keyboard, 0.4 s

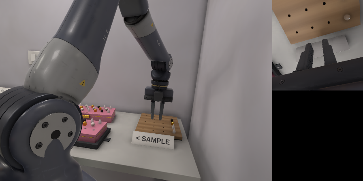R 99 223 602, 0 100 1, 99 1 -17, 22. Base. Camera 1174, 1 19 98, 100 -6 0

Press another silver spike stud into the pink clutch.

> d73 f23 w9
